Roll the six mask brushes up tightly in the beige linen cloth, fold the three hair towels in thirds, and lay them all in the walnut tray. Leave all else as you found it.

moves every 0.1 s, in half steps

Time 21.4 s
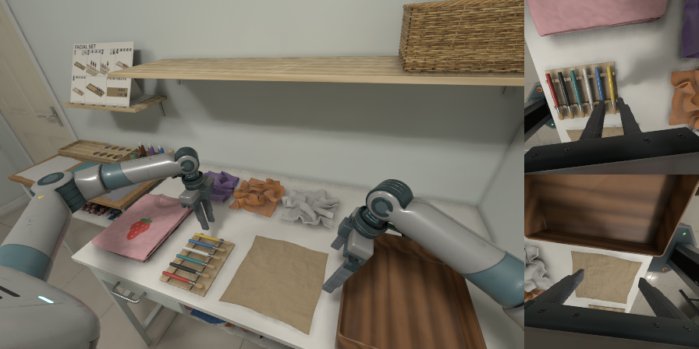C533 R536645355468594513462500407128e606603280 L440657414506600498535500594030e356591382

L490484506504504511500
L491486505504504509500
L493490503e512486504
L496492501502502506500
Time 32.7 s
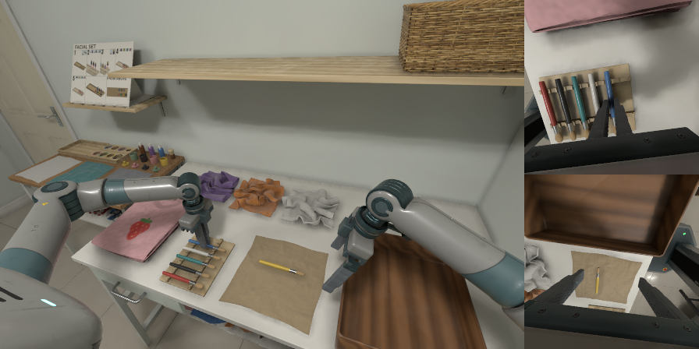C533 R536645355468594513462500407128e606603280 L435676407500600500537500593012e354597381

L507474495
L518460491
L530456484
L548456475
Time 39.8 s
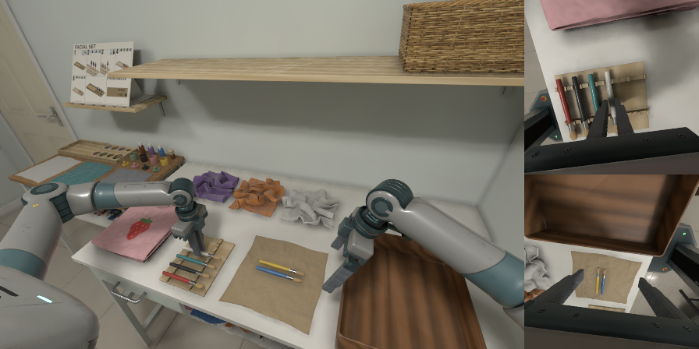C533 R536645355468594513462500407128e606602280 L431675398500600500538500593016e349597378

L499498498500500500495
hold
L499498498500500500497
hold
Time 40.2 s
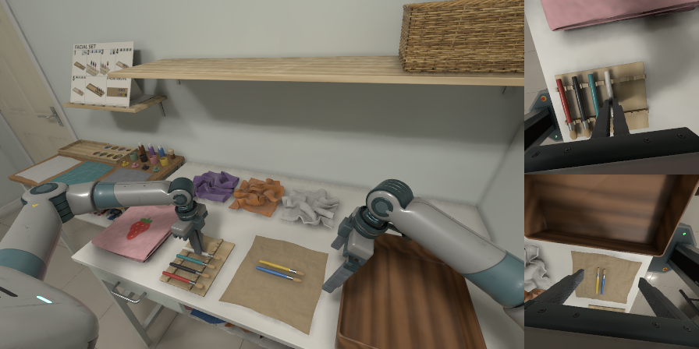C533 R536644355468594513462500407128e606602280 L431674398500600500538500593006e349597378

L499502498500500500497
hold
hold
hold
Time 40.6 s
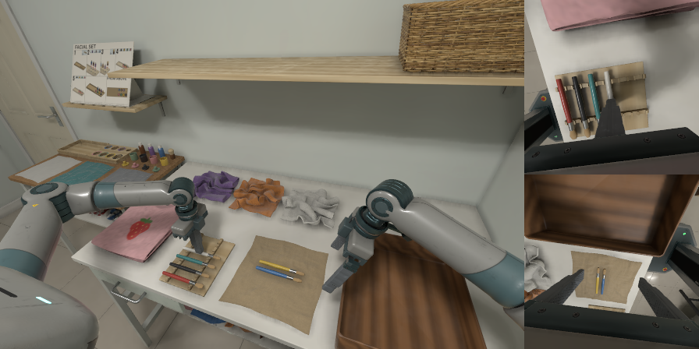C533 R536645355468594513462500407128e606602280 L431674398500600500538500593000e349597378

hold
hold
L499494498
L499486498500500500528
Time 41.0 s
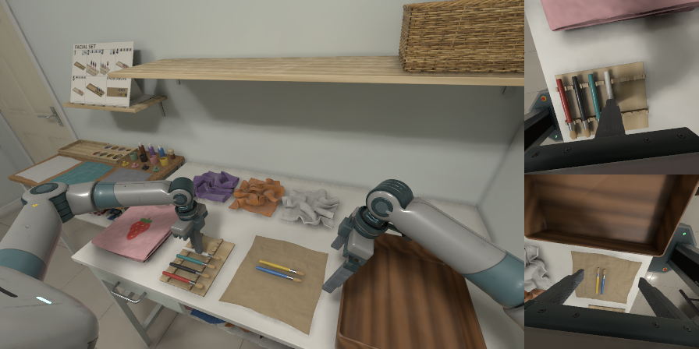C533 R536645355468594513462500407128e606602280 L431674398500600500538500593000e349597378

L499484498
R499498498
hold
L499496498
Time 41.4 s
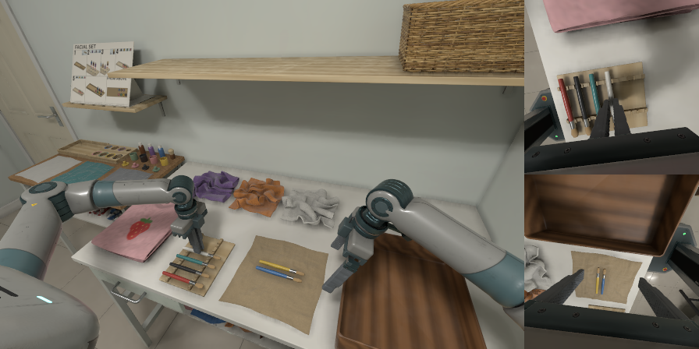C533 R536645355468594513462500407128e606602280 L431673398500600500538500593024e349596378

hold
L499498498
L499504498
L499510498
L499516498
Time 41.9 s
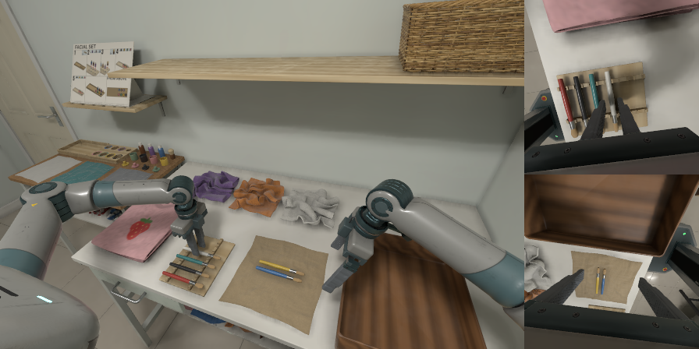C533 R536645355468594513462500407128e606602280 L431673398500600500537500593028e349596378

L499516498
L499512498
hold
hold
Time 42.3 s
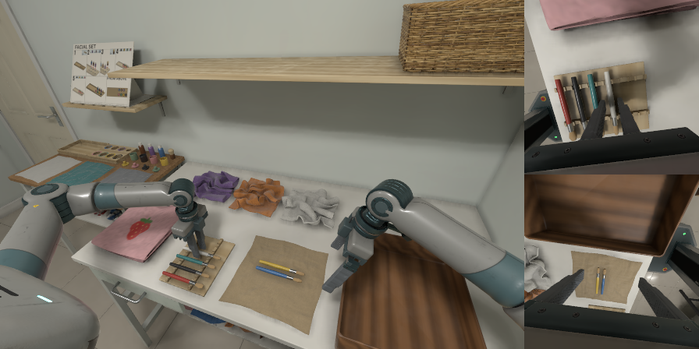C533 R536645355468594513462500407128e606602280 L431676398500600500538500593028e349597378

hold
L499498498500500500496
hold
L499498498500500500496
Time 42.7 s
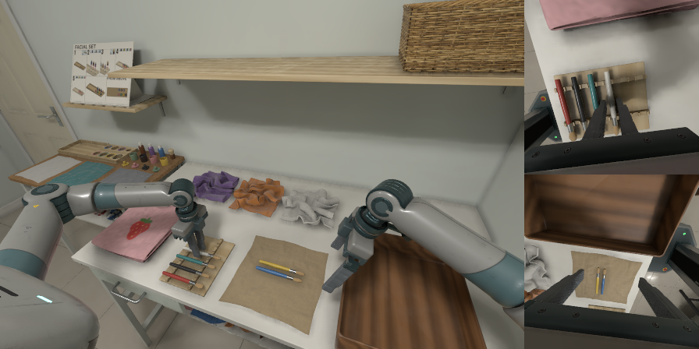C533 R536645355468594513462500407128e606602280 L431676398500600500538500593020e349598378

hold
L499498498500500500496
hold
L499498498500500500496
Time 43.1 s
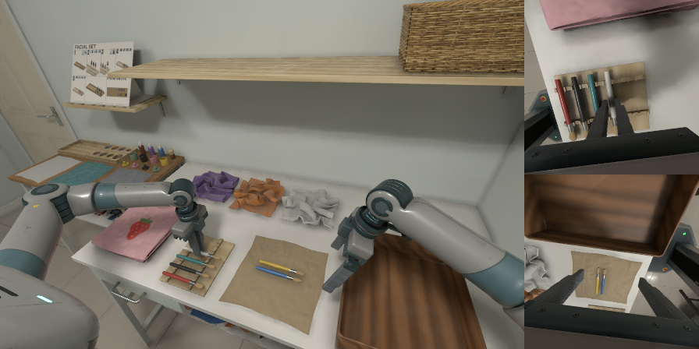C533 R536645355468594513462500407128e606602280 L431676398500600500538500593013e349598378

hold
L499498498500500500496
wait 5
L501498497
hold
hold
L503488497
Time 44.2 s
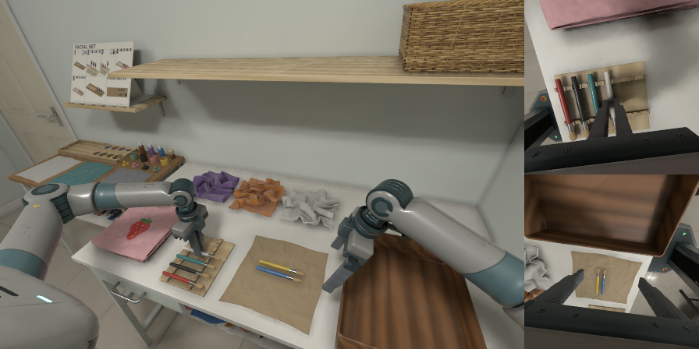C533 R536645355468594513462500407128e606602280 L431676398500600500538500593012e349598378

L507476495
L519462493
L532454490
L553452486
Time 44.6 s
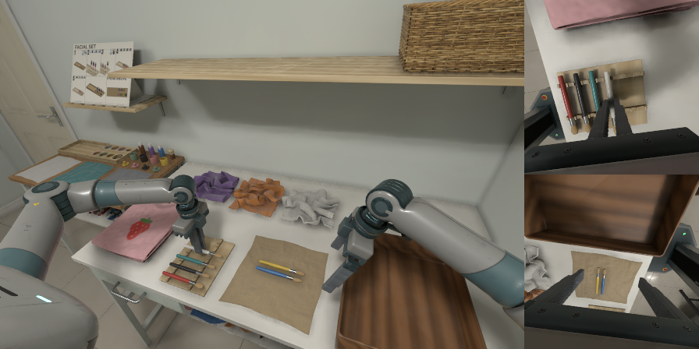C533 R536645355468594513462500407128e606602280 L434671398500600500537500593012e351596379

L567456480
L583464476e576482531
L594470472e589482530
L604476470
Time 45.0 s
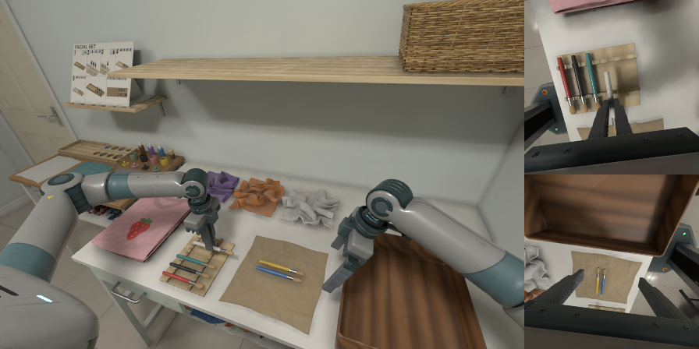C533 R536645355468594513462500407128e606602280 L446665394500600500538500593012e362592384

L610484468
L616490468
L620494466
L620502466501500497500
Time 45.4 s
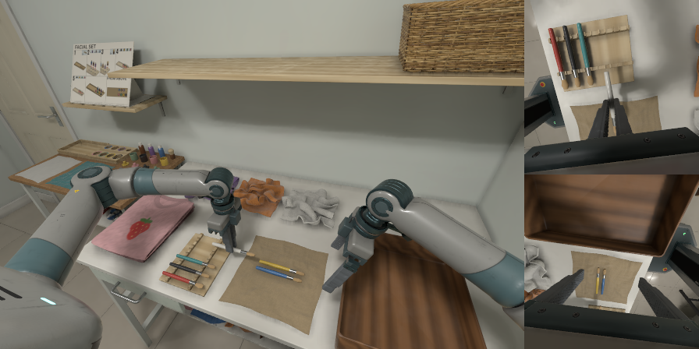C533 R536645355468594513462500407128e606603280 L465663390499600500537501593012e380592388

L616506466e615506509
L611514466e613506503
L605518468
L596524471
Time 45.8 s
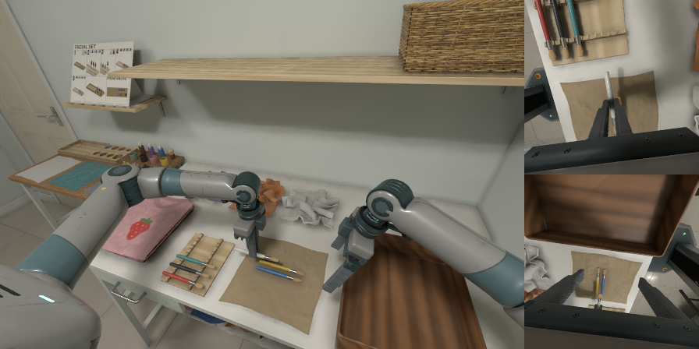C533 R536645355468594513462500407128e606602280 L484665384500600500538500593012e399592389

L587528475
L574534480
L560538483
L540538487
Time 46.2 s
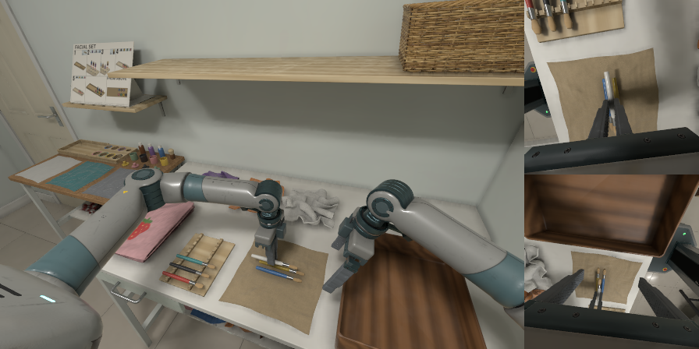C533 R536645355468594513462500407128e606602280 L496669381500600500538500593012e413596388

L522534491
L507528497
L501520497
L497512499
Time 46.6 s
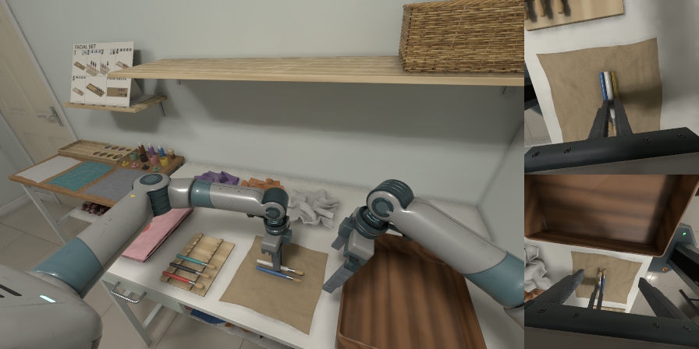C533 R536645355468594513462500407128e606602280 L500676380500600500537500593012e416600387

L499504498500500500510
L497500499500500500505
hold
L497498499
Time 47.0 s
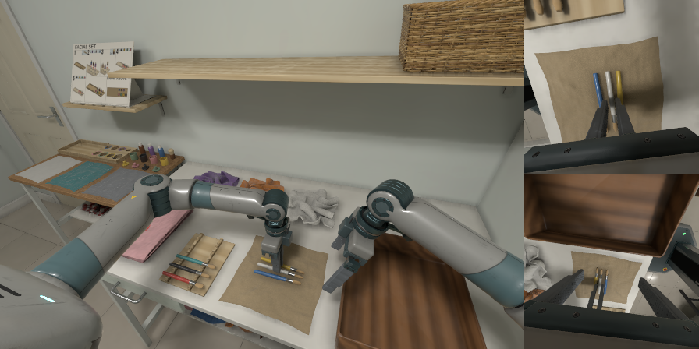C533 R536645355468594513462500407128e606602280 L500677380500600500537500593017e416600387

hold
hold
hold
hold
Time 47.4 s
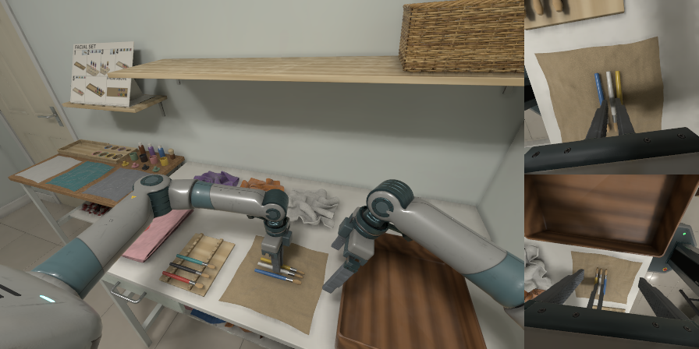C533 R536645355468594513462500407128e606602280 L500676380500600500537500593017e416600387

hold
hold
L497486499
L497476499
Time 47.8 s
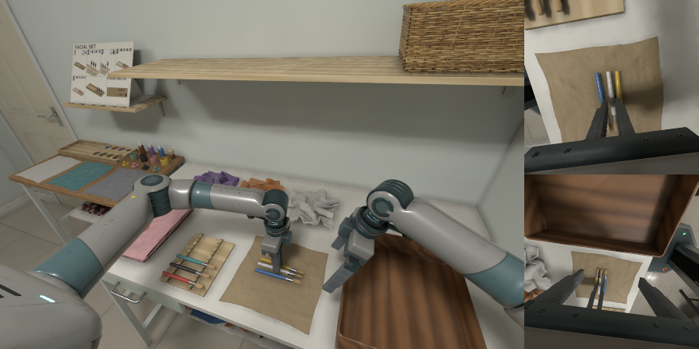C533 R536645355468594513462500407128e606602280 L500676380500600500538500593017e416600387

L496466500
L489466500
L477464500
L463464504e466472507
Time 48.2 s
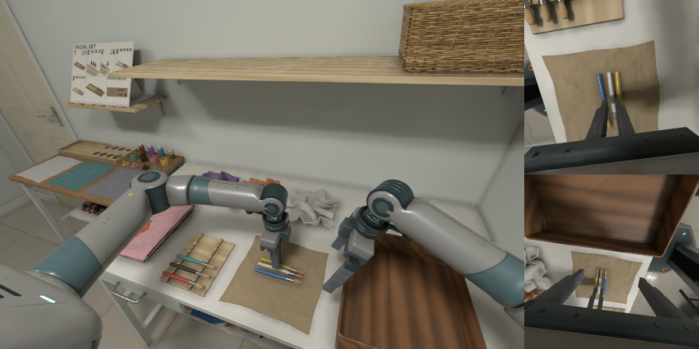C533 R536645355468594513462500407128e606602280 L499671380500600500538500593017e415597387

L446462506e452474508
L433464509500500500503e439474509
L417468508
L408472512500500500505
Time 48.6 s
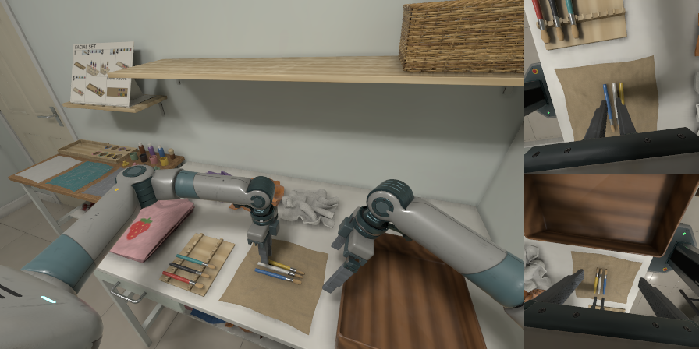C533 R536645355468594513462500407128e606602280 L490665381500600500537500593020e405593389

L399478511
L394480513500500500503
L387484514
L385488514499500503503
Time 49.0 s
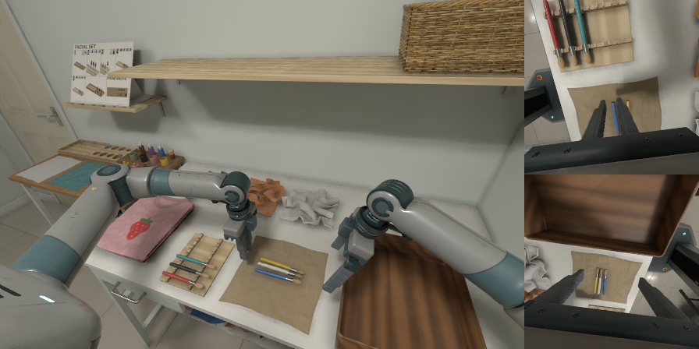C533 R536645355468594513462500407128e606602280 L473662384501600501537499593025e388591389

L383496513
L383500513e391496480
L385506514
L387510514500500500500
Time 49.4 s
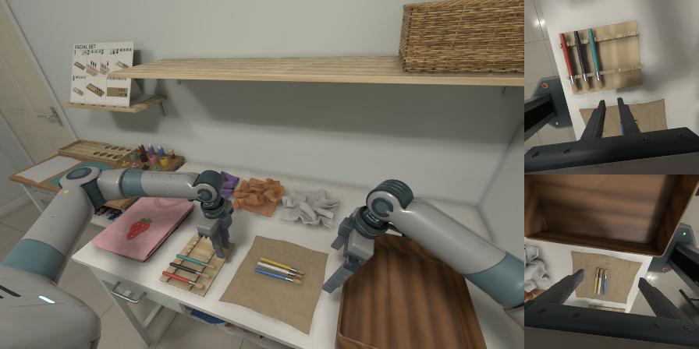C533 R536645355468594513462500407128e606603280 L454662386500600500538500593028e369591386

L394516513
L399522511
L410530511
L422536509
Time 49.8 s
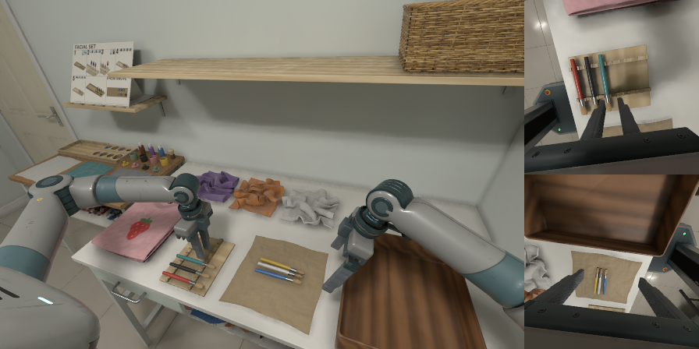C533 R536645355468594513462500407128e606603280 L437665389500600500538500593028e353593380

L438542505
L454544503
L470542501
L483536500
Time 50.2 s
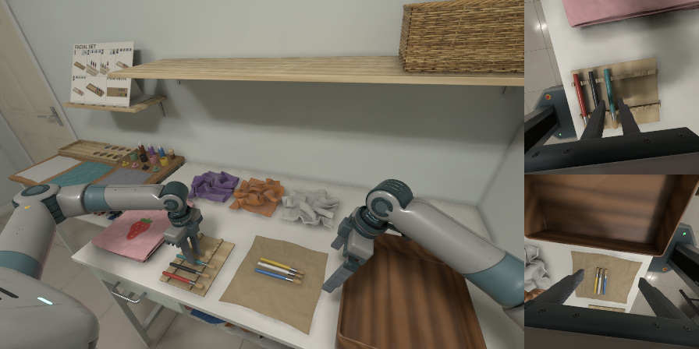C533 R536645355468594513462500407128e606603280 L429673389500600500538500593028e345597376

L494522500
hold
hold
hold
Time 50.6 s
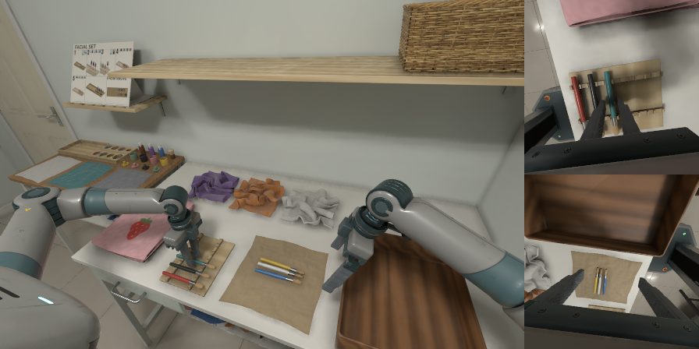C533 R536645355468594513462500407128e606603280 L428676390500600500538500593028e344598376

L499498498500500500496
hold
L499498498500500500496
hold
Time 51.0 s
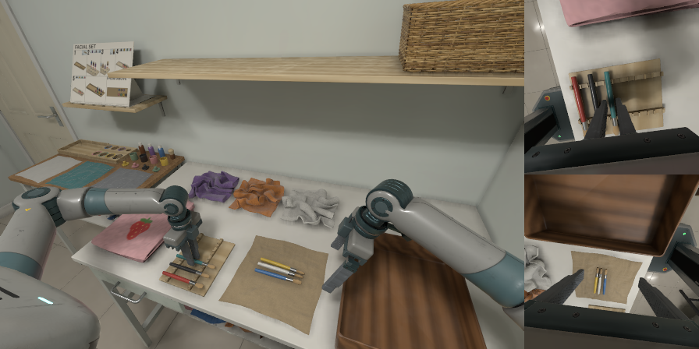C533 R536645355468594513462500407128e606603280 L428676390500600500538500593020e344598376

L499498498500500500496
hold
L499498498500500500496
hold
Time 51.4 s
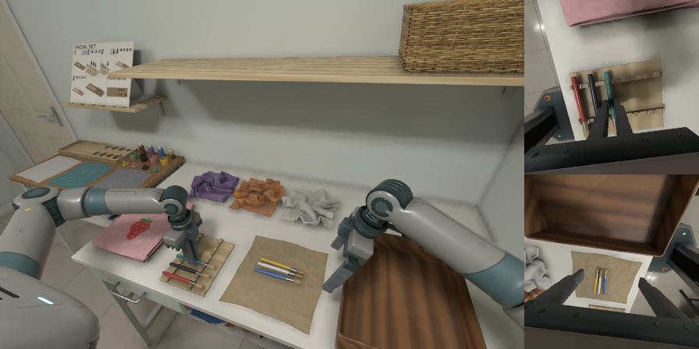C533 R536645355468594513462500407128e606603280 L428676390500600500538500593013e344598376

L499498498500500500496
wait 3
L502488499
L506478498e508484505
L516464498
L528458495
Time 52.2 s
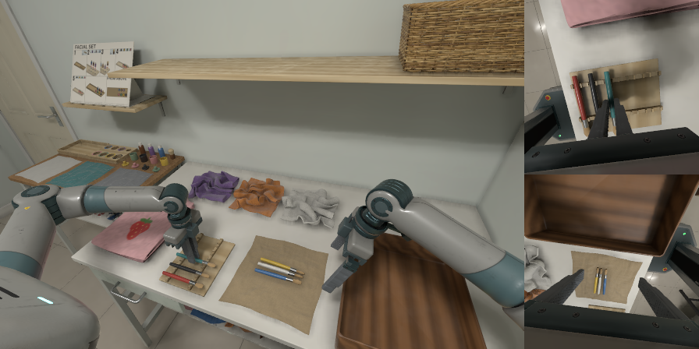C533 R536645355468594513462500407128e606603280 L428673390500600500538500593013e345596376

L547456493
L561458491
L577464489
L588468489
